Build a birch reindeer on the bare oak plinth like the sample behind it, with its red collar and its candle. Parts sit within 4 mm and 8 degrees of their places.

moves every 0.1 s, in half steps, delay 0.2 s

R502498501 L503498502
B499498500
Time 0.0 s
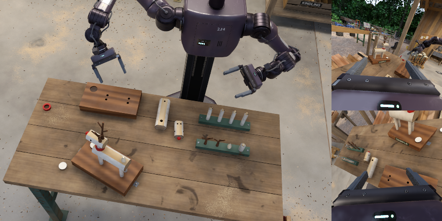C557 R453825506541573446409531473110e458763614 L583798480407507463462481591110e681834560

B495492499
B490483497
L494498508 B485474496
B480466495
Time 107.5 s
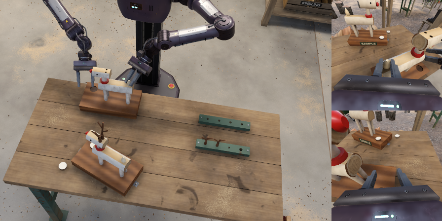C557 R415857515505557418400500494057e356791623 L469839508448554434422500562020e581779551

hold
hold
hold
hold
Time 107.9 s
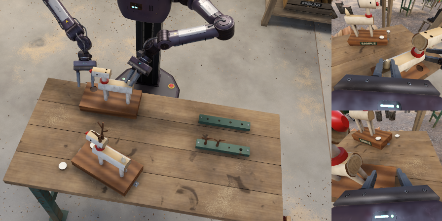C557 R415857515505557418400500494057e356791623 L469839508448554434422501562020e581779551

hold
L502498504
hold
hold
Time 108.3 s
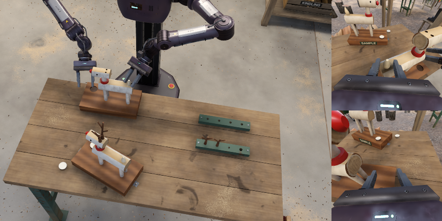C557 R415857515505557418400500494057e356791623 L469839508448555434422501562037e581779551

hold
L510490513
L522478524
L536470532
L550472531
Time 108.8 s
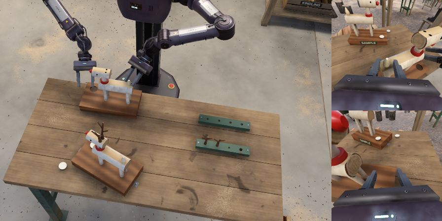C557 R414858515505558418400500494057e356791623 L470838509448555434422501562037e582779551

L561486509
L572504482
L579518463499500502500e566514566
L583524451
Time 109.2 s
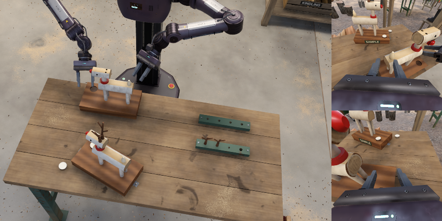C557 R415857516505557418400500494057e356791623 L481834513448555434422501562037e592778559

L586526447
L586528450499502502500
L583526451
L585526449
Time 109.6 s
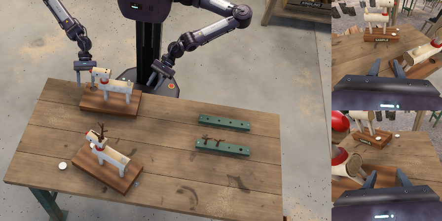C557 R415857515505557418400500494057e356791623 L500839502448554434422500562037e605781574

L585524449
L585526449499500502500
L585526449
L585526449
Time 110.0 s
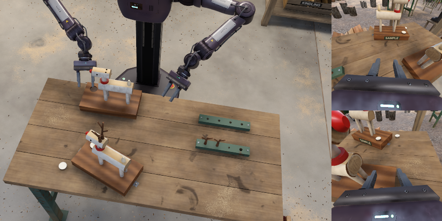C557 R415857515505557418400500494057e356791623 L519845491447553434422500563037e610784583

L583524451497498500500
L583526451e497500488
L585526449499500502500e492498481
L583522448
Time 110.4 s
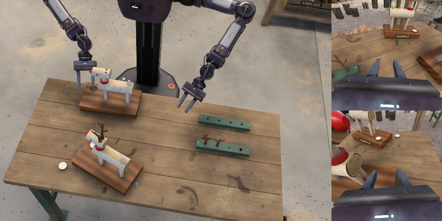C557 R415857515505557418400500494057e356791623 L538852479447552433422500562037e611785586

L583526451
L581526451
L581530451497500500500
L575534455
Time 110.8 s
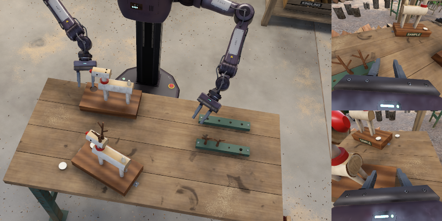C557 R415857515505557418400500494057e356791623 L556858468446551433422500563037e609786582

L558544467
L537552478
L519546489
L506530499
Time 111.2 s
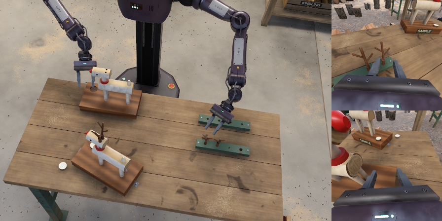C557 R415857515505558418400500494057e356791623 L571867459445550433423500563037e604790574

L500512503
hold
hold
hold
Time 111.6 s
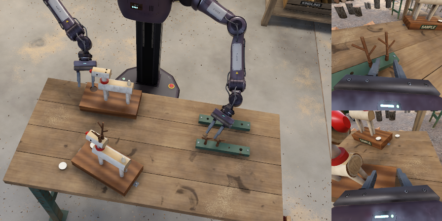C557 R415857515505557418400500494057e356791623 L573873458446550433422500563037e601795570

hold
hold
hold
L498496503
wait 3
L490506493
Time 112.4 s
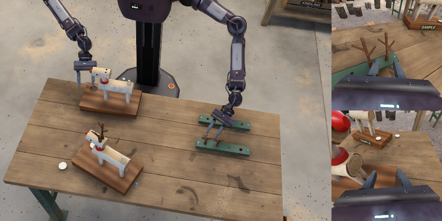C557 R415857515505557418400500494057e356791623 L573873458446550433422500563037e601795571

L482512484
L475518476
L475520473499498502500
L479516479
L485510486
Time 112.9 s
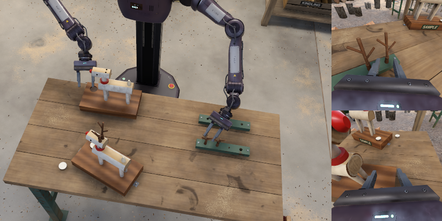C557 R415857515505558418400500494057e356791623 L570876454446550433422500563037e598797567

L492504494
hold
hold
L500496503500500500463
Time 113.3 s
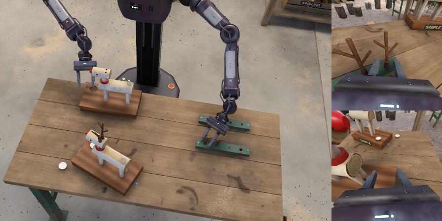C557 R415857515505557418400500494057e356791623 L566879450446550432422500562037e593801563

hold
hold
hold
hold
hold
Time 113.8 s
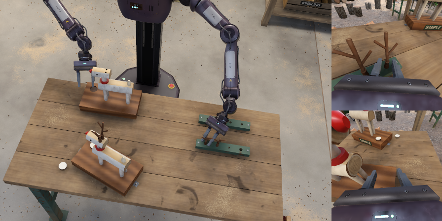C557 R415857515505557418400500494057e356791623 L566879450446550432422500562021e593801563

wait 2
L499480504
L498458503
L494438505
L483426512
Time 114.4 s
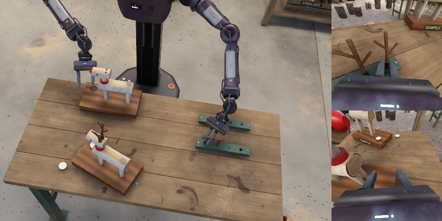C557 R415857515505558418400500494057e356791623 L566877450446550432422500562011e594800564

L456428527e527446521
L433440542e526456525
L419448546
L417454549
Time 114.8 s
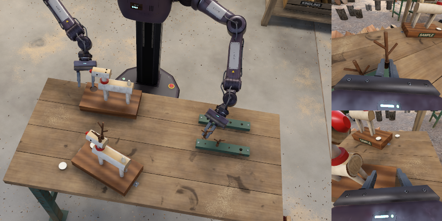C557 R415857515505557418400500494057e356791623 L562863453446550432422500562011e601790568

L414454550
L414456550
L414456550
L413456551
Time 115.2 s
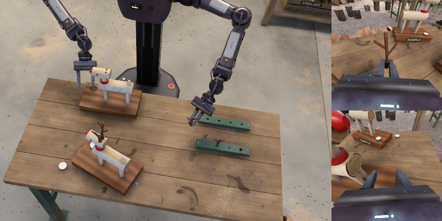C557 R415857515505557418400500494057e356791623 L543853463446550432422500562011e606785575

L414454550
L414454550e491486488
L414454550e489482484
L415456551e486484479
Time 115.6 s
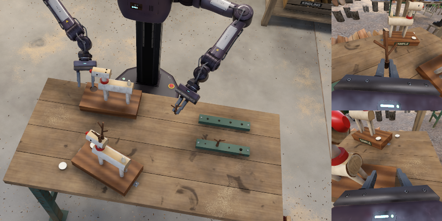C557 R415857515505557418400500494057e356791623 L524843473446550432422500562011e607783577

L415456551e481486473
L414456550e474484465
L414456550e468478460
L415456551
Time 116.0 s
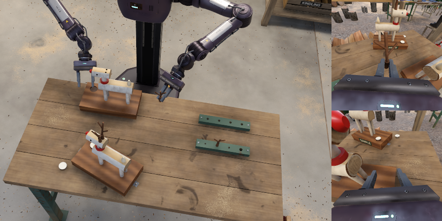C557 R415857515505557418400500494057e356791623 L505833484446550432422500562011e604779573

L415456551
L415456551
L415454551
L417454549e425458450
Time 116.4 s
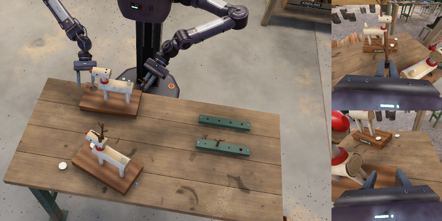C557 R415857515505557418400500494057e356791623 L486824494446550432422500562011e596774564

L417456549e415454453
L417456549e406456458
L415458548e401460464
L417462542e400464473
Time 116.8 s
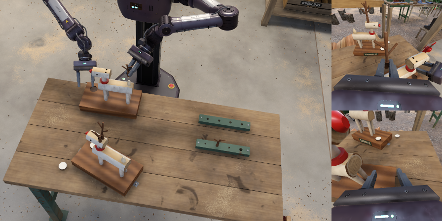C557 R415857515505557418400500494057e356791623 L467814505446550432422500562011e580766553

L425480523e412478480
L437500500
L458512485
L479514484
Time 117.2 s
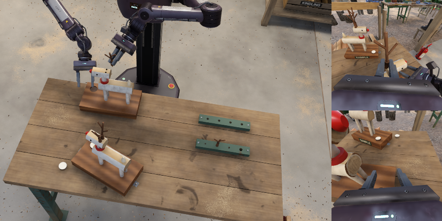C557 R414858515505557418400500494057e356791623 L448807513446550432422500562011e559758546

L493506492
L500500500
hold
hold
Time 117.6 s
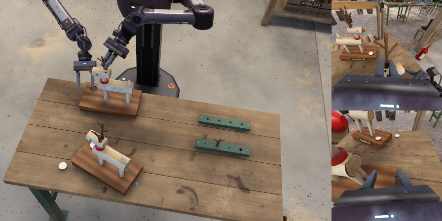C557 R415858515505558418400500494057e356791623 L441810509446550432422500562011e553759544

hold
hold
L506500502
hold
hold
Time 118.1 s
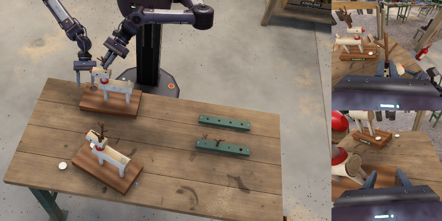C557 R414857515505557418400500494057e356791623 L441810509446550432422500562011e553759544

hold
L503510502
L505522504
L505526504
